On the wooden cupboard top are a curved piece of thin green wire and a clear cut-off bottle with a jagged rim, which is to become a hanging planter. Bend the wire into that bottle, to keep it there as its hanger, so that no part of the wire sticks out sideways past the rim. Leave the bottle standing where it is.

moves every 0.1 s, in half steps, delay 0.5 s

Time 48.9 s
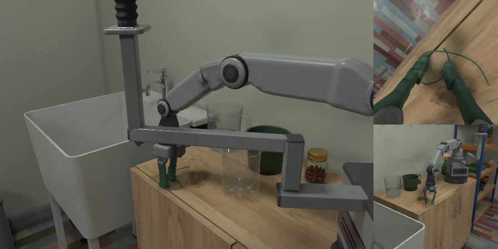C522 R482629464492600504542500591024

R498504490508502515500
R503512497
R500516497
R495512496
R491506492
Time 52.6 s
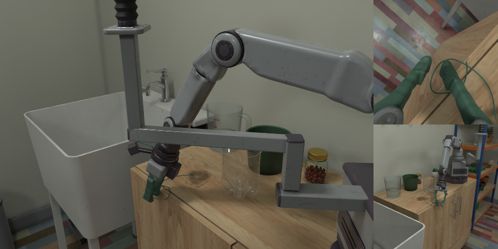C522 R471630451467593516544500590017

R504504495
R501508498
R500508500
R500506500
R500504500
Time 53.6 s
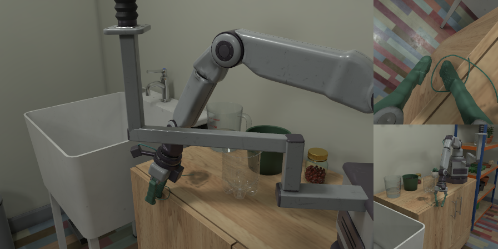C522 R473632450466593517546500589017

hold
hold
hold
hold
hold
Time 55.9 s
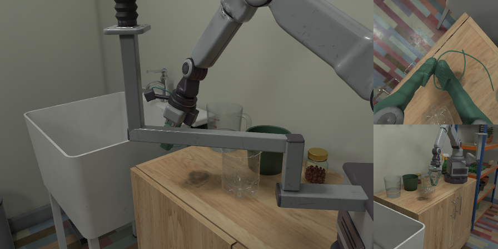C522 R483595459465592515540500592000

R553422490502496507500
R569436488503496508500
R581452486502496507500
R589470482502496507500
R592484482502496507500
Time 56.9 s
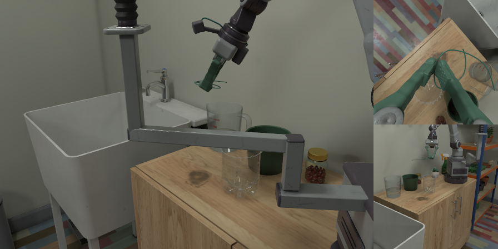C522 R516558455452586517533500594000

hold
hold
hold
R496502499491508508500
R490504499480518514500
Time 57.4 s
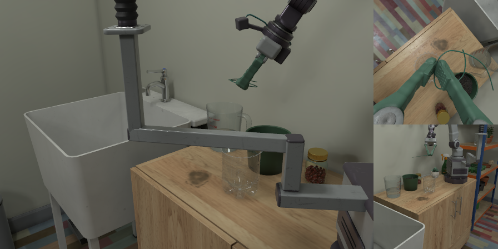C522 R532558452449585517531500595000

R487506500472526520500
R483504498466530527500
R482504500462532528500
R482504500462534528500
R482504500464534530500
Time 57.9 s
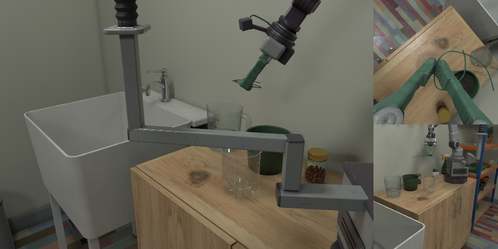C522 R531558452447584514535506594000

R482504500464534530500
R483504501462532528500
R483504501462532528500
R483504501464532527500
R485504503466530527500
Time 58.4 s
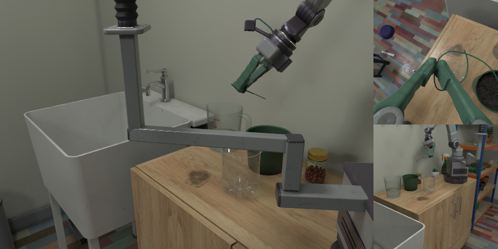C522 R526560452429570507554549568000

R487504502473526522500
R492502501478518516500
R494500500488510508500
hold
hold
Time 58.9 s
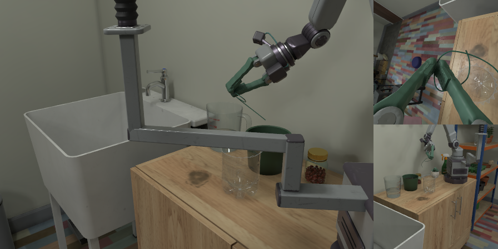C522 R521561452415552509553580529000

hold
R498512487499500504500
R494524476496500510500
R494534479497502513500
R496538489497502513500
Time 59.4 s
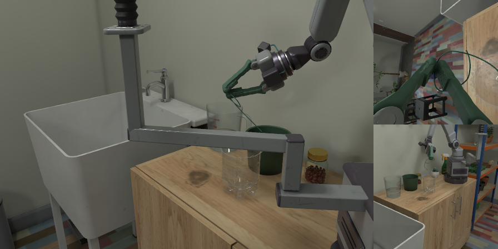C522 R520561453413547512549586515000

R498542496
R498544499
R500546500500500500500
R500544500
R500540500
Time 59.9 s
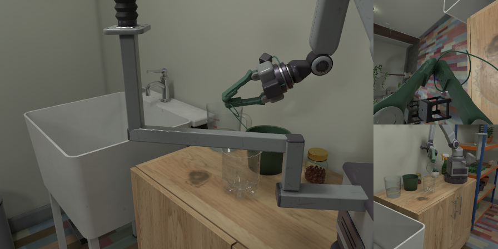C522 R519569448409539512541590513000

R500538500
R503536500
R504532498
R506528500500502500500
R506526500
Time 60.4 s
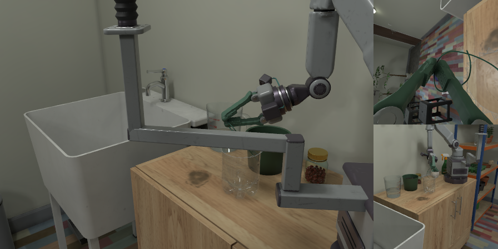C522 R519580448409539512540591512000

R506522500
R506518500
R504510501
hold
hold
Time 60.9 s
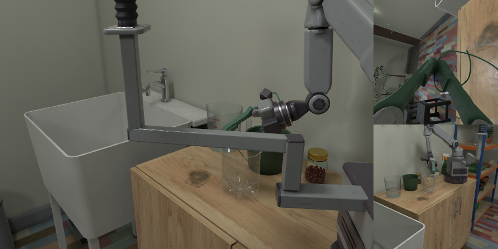C522 R520588448409539513540591512000

hold
R497506503500500497500
R498512506497500495500
R499514507497500492500
R499514507498500493500
R499512507498502496500
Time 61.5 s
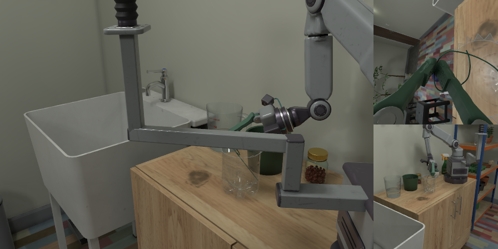C522 R521591448409539513541591512000

R499510504498502496500
hold
R500500500498500499524
R502498501
hold
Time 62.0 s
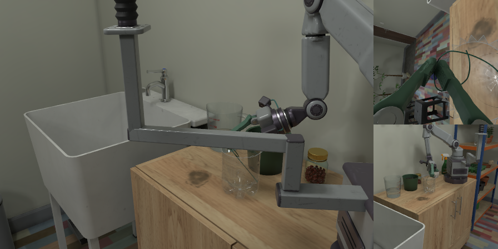C522 R521594450411544512545589510000

R500498500
hold
hold
hold
hold
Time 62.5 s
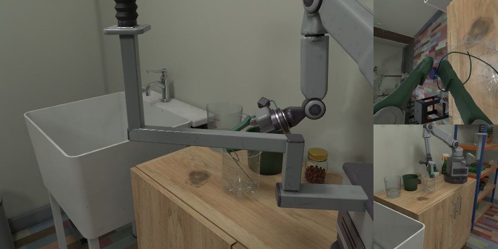C522 R521595450412546512547588509024

hold
R500500500500500500510
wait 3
R500500500500500500510
hold
hold
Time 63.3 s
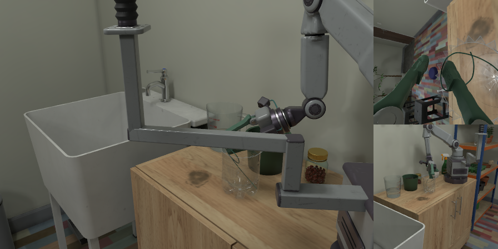C522 R520594450412546512547588509034

hold
R504496498
R510492498
R517486499
R520482499
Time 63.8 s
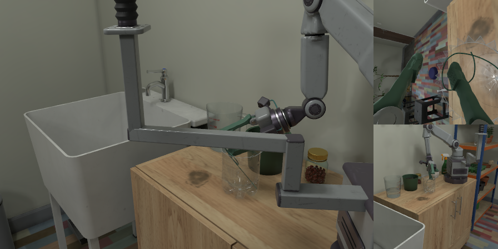C522 R520594450412546512547588509044

R518478497503498497500
R520476496507496492500
R518468497510492488500
R518458497513488482500
R518446497515488479500
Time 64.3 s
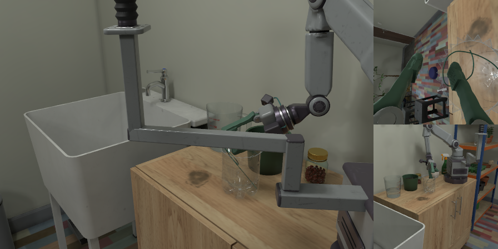C522 R524591450412545512547588509044

R518434497517488478500
R515434497514488481500
R513444498510492485500
R507462498506496490500
R501482498504498495500
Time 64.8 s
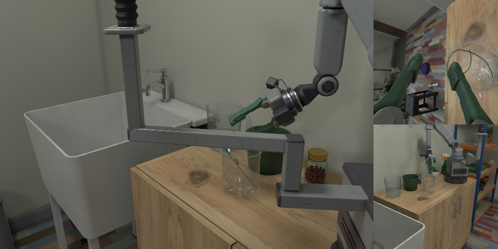C522 R529579449419557511558578524044

hold
hold
hold
hold
hold
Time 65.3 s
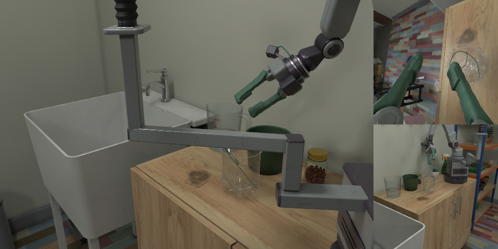C522 R532569449425565511564569532044

hold
hold
hold
hold
hold
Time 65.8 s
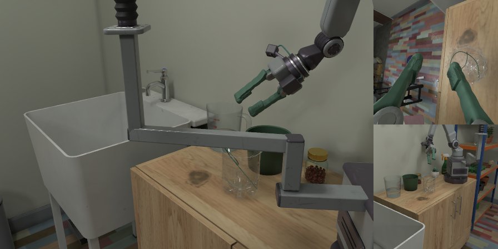C522 R532569449424564511564570533044

hold
hold
hold
hold
hold
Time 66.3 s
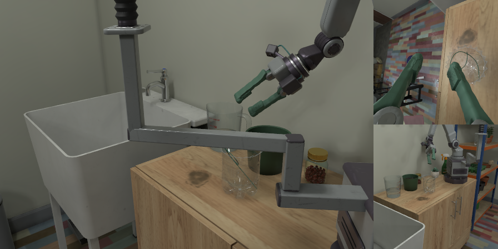C522 R532569449424564511564570533044

done
